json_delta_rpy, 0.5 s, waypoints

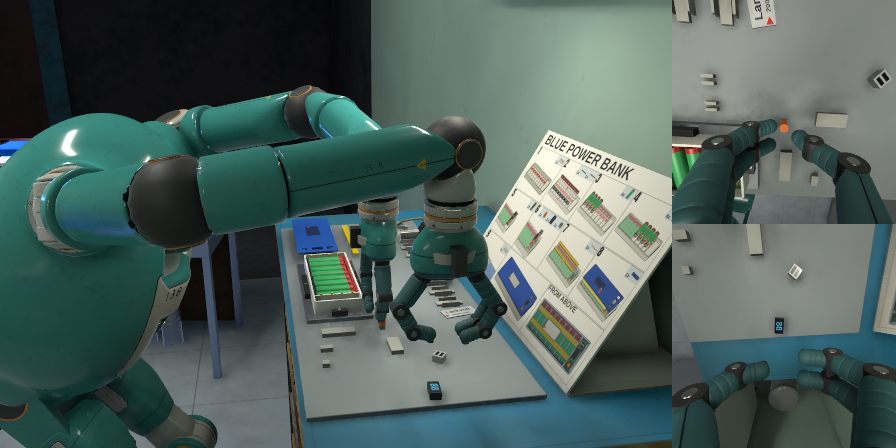R 589 -357 98, 0 -1 -100, 98 19 0, 26, tips 0 -22 129, 12 21 131, -12 20 130. L 505 -162 46, 0 0 -100, 20 -98 0, 15, tips 0 17 145, 12 -15 147, -12 -16 147. Base. Camera 512 -1047 481, -7 94 -32, 100 7 -2

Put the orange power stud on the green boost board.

{"right": {"position": {"x": 0.0, "y": 0.1, "z": 0.1}, "thumb": {"thumb_x": 0.0, "thumb_y": 0.1, "thumb_z": 0.0}, "index": {"index_x": 0.0, "index_y": 0.1, "index_z": -0.1}, "middle": {"middle_x": 0.0, "middle_y": -0.3, "middle_z": -0.1}}, "left": {"position": {"x": 0.4, "y": 0.1, "z": -8.0}, "grip": 0.05, "thumb": {"thumb_x": 0.0, "thumb_y": -5.0, "thumb_z": 0.0}, "index": {"index_x": 0.0, "index_y": 5.0, "index_z": 0.0}, "middle": {"middle_x": 0.0, "middle_y": 5.0, "middle_z": 0.0}}, "base": {"forward": 0.0, "left": 0.2, "turn_left": 0.0}}
